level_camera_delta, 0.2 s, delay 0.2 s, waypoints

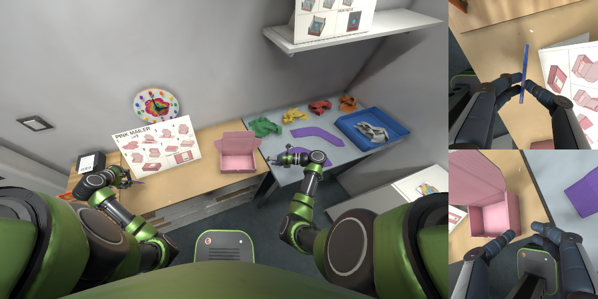R 273 765 427, -44 82 36, 88 47 2, 26, tips 0 -22 146, 12 21 147, -12 21 147. L -492 730 290, -5 99 16, 2 -16 99, 1, tips 0 9 145, 12 -9 147, -12 -9 147. Base. Camera 1686, 0 83 55, 100 0 0

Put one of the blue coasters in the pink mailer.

R500500500500500499499t500500500i500500500m500501500 L610488541515528486499t500485492i500512495m500513495 B500499500
